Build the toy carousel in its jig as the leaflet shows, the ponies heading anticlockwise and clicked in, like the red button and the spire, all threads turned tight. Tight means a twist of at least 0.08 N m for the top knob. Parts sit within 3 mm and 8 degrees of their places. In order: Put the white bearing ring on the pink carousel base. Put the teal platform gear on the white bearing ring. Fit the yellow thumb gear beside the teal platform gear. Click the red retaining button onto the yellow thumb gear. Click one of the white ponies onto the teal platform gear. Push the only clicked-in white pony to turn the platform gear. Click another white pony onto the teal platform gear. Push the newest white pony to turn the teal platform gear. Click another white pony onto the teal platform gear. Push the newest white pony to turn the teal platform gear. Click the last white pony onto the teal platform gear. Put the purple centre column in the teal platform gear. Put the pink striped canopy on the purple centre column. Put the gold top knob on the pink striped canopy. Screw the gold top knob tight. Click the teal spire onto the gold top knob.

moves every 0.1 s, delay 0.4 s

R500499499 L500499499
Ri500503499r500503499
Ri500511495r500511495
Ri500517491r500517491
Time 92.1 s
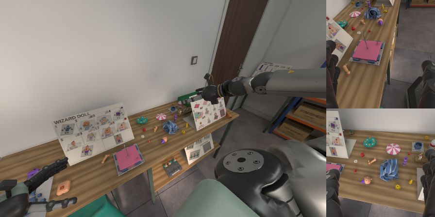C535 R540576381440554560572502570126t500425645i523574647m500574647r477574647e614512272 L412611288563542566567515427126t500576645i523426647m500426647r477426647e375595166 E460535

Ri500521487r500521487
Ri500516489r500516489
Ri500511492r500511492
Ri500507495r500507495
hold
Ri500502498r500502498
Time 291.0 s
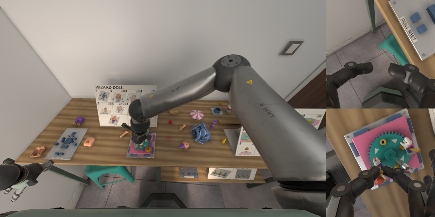C546 R466641319481597518533489594001t500490645i523578645m500509647r477578645e545538314 L350652279463589526557500582020t500520629i523397629m500482630r477397629e364566190 E500546

Rt500492500i500513493m500507500r500512494
Rt500494500i500514492m500505500r500517491
Rt500497500i500514492m500502500r500516490
R501497499500500501500i500511492r500512491
R502492499500500503500i500510492r500507494
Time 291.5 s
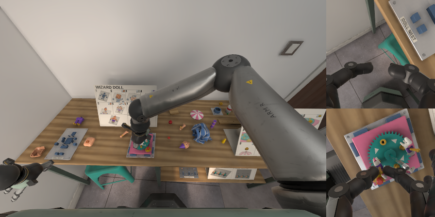C546 R466641319481597518533489594010t500486645i523582644m500513647r477581643e545538314 L350652279463589526557500582020t500520629i523397629m500482630r477397629e364566190 E500546

R502490499502500507500i500507494r500509493
R502492499503500512500i500505496
R503495499503501514500r500504496
R504497500504501515500
R503498499504500513500
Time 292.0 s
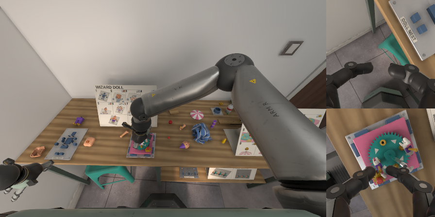C546 R466638319476595519533489594015t500483645i523600631m500516647r477598633e549537314 L350652279463589526557500582020t500520629i523397629m500482630r477397629e364566190 E500546

R502498499503501509500
R501498499501501506500
hold
hold
hold
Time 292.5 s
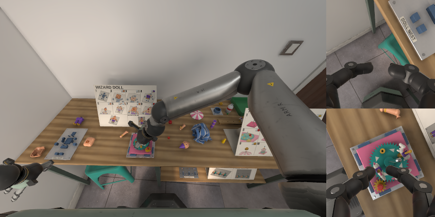C546 R466637319455586525537492593015t500483645i523603629m500516647r477602629e565543315 L349652279463589526557500582020t500520629i523397629m500482630r477397629e364566190 E500546

Rt500501500m500498500
Rt500504500m500495500
hold
Rt500504500m500495500
Rt500504500m500495500
Rt500504500m500495500
Rt500504500m500495500
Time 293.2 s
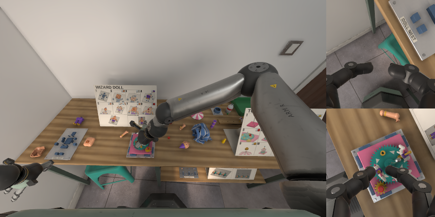C546 R466637319453585525537493593011t500485645i523603629m500513647r477602629e567544315 L349652279463589526557500582020t500520629i523397629m500482630r477397629e364566190 E500546

Rt500504500m500496500
R501500499t500504500
R502503498t500502499m500495498
R502507496t500510495i500498502m500482491r500497503
R502508496t500506497i500492506m500489495r500494505
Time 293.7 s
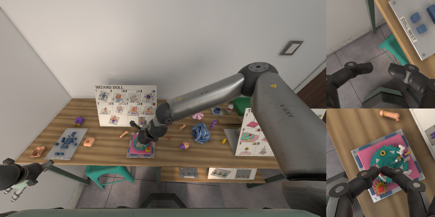C546 R466637319453585525537493593000t500490645i523603629m500506647r477602629e567544315 L349652279463589526557500582020t500520629i523397629m500482630r477397629e364566190 E500546

R502508495t500503499i500492506m500494498r500494505
R502508496t500504499i500495504m500493497r500494505
R502509498i500496503r500495504
R502509499i500499501r500497502
Rr500499500
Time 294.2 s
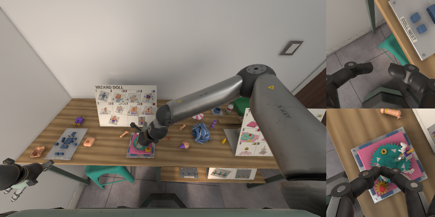C546 R466639318453585525537493593000t500492644i523598633m500503646r477599632e567546316 L349652279463589526557500582020t500520629i523397629m500482630r477397629e364566190 E500546

Ri500501499r500502499
hold
Ri500501499r500501499
R502504500t500502499m500496499
R502498501t500500499i500500501m500499500r500498501
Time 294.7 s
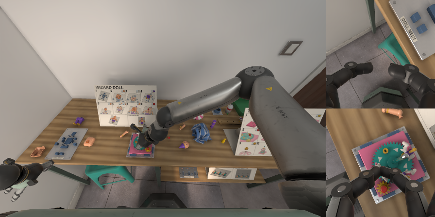C546 R466640318452584525537493593000t500492644i523594636m500503646r477593636e566547316 L349652280463589526557500582020t500520629i523397629m500482630r477397629e363566191 E500546

R502493503t500499500m500501500r500499500
R501490503t500499500r500499500
R501491502t500496501i500503498m500505500r500508494
R501495500t500492501i500505495m500509500r500510492
Rt500490500i500506495m500510500
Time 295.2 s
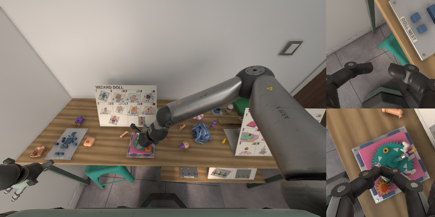C546 R467639318453585525537493593000t500491644i523595635m500504646r477591639e567545316 L349652280463589526557500582020t500520629i523397629m500482630r477397629e364566190 E500546

Rt500493500i500505496m500508500r500507494
Ri500504497r500505496
R501500499r500505496
R501504499
R501509499r500504496
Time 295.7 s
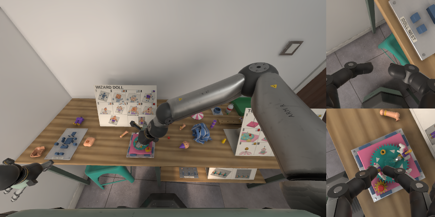C546 R467637319453585525537493593012t500484645i523600631m500513646r477593637e567544316 L349652279463589526557500582020t500520629i523397629m500482630r477397629e364566190 E500546

R500510499
R500508499r500504496
R501504499r500505496
hold
Rr500503497
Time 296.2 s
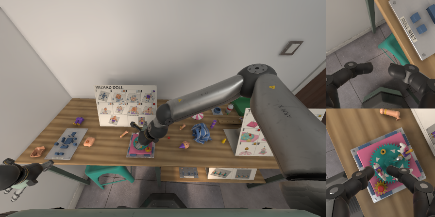C546 R466639319453585525537493593018t500481645i523603629m500516646r477596635e567546316 L349652279463589526557500582020t500520629i523397629m500482630r477397629e364566190 E500546

Rr500504496
Rt500502500m500499500r500504496
Rt500505500m500496500
hold
Rt500505500m500496500
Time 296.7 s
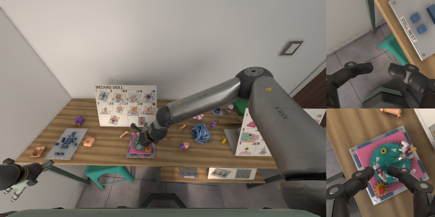C546 R466641319453585525537493593018t500481645i523603629m500516646r477598633e566547316 L349652279463589526557500582020t500520629i523397629m500482630r477397629e364566190 E500546

Rt500505500m500496500
Rt500505500m500496500
Rt500505500m500496500
Rt500505500m500495500
Rt500499500m500495500
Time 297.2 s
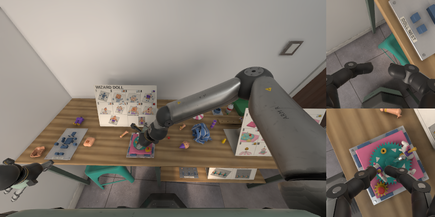C546 R466641319453585525537493593009t500486645i523603629m500512646r477602629e566547316 L349652279463589526557500582020t500520629i523397629m500482630r477397629e364566190 E500546

Rt500502499m500496498r500499501
Rt500506497i500498502m500491495r500497503
Rt500511495i500494505m500487493r500494505
Ri500492507m500488494r500494505
Rm500487494r500494505
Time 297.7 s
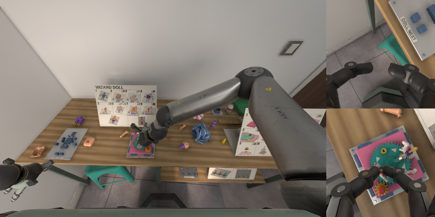C546 R466641319453585525537493593002t500489645i523603629m500508647r477603629e566547316 L349652279463589526557500582020t500520629i523397629m500482630r477397629e364566190 E500546

Ri500494505r500494505
Ri500494504r500493505
Rr500493504
Ri500497502r500493504
R504499499r500493504
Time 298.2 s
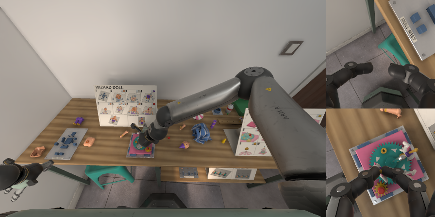C546 R466641319453585525537493593000t500491644i523595636m500507646r477596635e566547316 L349652279463589526557500582020t500520629i523397629m500482630r477397629e364566190 E500546

R507499500r500493504
R510499502r500493504
R512499505
R512500508
R511500509
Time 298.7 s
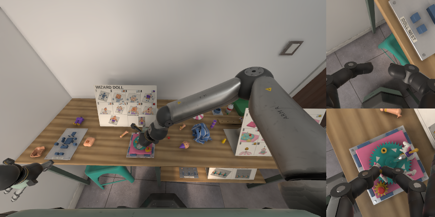C546 R467641319453585525537493593000t500491644i523586642m500507646r477585642e568547316 L349652279463589526557500582020t500520629i523397629m500482630r477397629e364566190 E500546

R509499510
R506499511
R504499509
R502499506t500507497m500489495r500499500
Rt500504499m500493497
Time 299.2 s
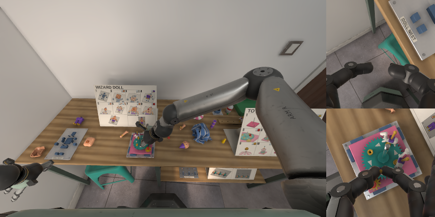C546 R473641323453585525537493593000t500491644i523586642m500508646r477579645e574547315 L349652279463589526557500582020t500520629i523397629m500482630r477397629e364566190 E500546

Rt500503499i500504497m500495498r500502498
Ri500505496r500505497
Ri500506496m500494497r500506497
Rr500505498
hold
